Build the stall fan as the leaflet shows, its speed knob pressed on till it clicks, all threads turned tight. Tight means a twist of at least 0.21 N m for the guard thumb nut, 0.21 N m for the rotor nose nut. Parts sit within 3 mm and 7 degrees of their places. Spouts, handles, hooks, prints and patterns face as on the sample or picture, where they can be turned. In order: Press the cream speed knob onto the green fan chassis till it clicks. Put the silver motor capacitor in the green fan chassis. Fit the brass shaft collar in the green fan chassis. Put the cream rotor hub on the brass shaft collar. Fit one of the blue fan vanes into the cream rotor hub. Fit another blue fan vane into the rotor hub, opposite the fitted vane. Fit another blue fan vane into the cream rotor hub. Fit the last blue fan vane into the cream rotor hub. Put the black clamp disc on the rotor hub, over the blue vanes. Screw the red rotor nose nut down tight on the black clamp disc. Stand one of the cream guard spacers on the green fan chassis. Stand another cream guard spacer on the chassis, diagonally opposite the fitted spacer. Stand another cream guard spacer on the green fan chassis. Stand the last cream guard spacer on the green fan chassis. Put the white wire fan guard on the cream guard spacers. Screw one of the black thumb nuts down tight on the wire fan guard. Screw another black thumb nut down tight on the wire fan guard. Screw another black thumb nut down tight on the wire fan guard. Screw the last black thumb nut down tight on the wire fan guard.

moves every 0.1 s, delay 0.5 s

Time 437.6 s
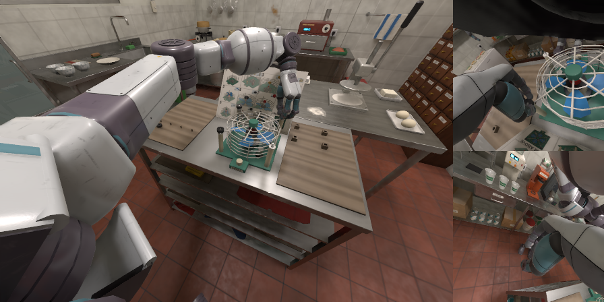C545 R658554234501600500423500436035t521530653i530586655m506586655e630488156 L562589397500600498479502598015t524462653i530426655m504426655e463533374 E545545

L501500501502515500500t494466486e514494497
L502499501502515500500
L503500502501515501500t492466486
L503500502501515501500
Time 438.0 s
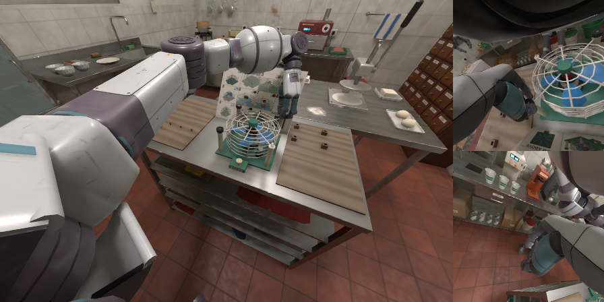C545 R658554234501600500423500436035t521530653i530586655m506586655e630488156 L562589397500600499499501600015t527461653i530425655m504427654e470531373 E545545

L503499501502515501500
L503499501502515500500t490466486e511493496
L503500501501515500500e513485495
L503500501501515500500t488466486e513479494
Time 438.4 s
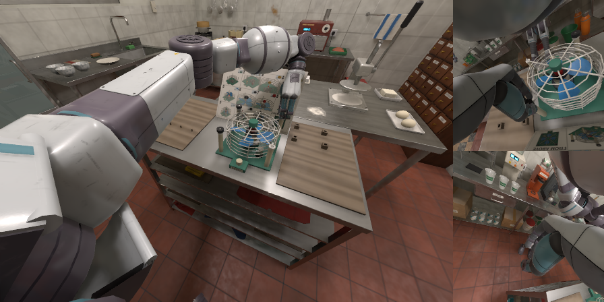C545 R658554234501600500423500436035t521530653i530586655m506586655e630488157 L562589397500600499521501598015t528461653i528425655m506426654e475531372 E545545

L503499501502513500500
L503499501502508500500e507488497
Lt486466485i502527488
hold
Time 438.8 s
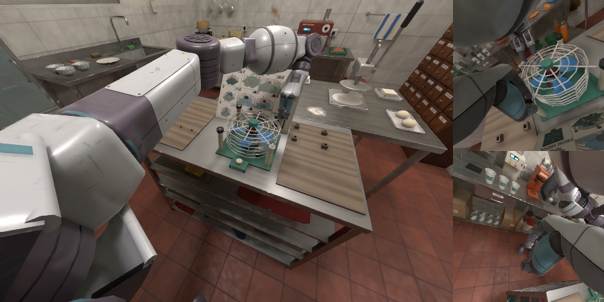C545 R658554234501600500423500436035t521530653i530586655m506586655e630488156 L562589397500600498541502591015t529461653i527425655m506426654e480530370 E545545

hold
Lt495481493i496511495m501510496
Lt499497499i497498501m500503499
Lt501501500i498494502m500501500
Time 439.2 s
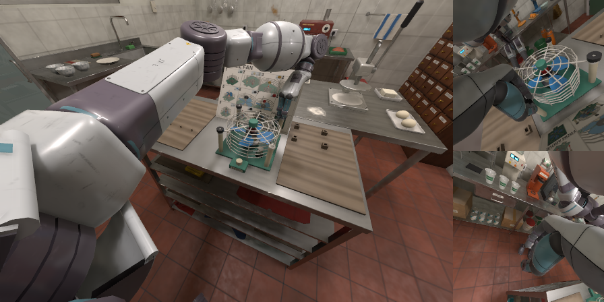C545 R658554234501600500423500436035t521530653i530586655m506586655e630488156 L562589397499600499553502585015t528461653i528425655m506426654e484524369 E545545

Lt500502500i499495501
Lt500502500i499496501m501501499
Li499498500m501500499
Lt499504500i499495500m500497499
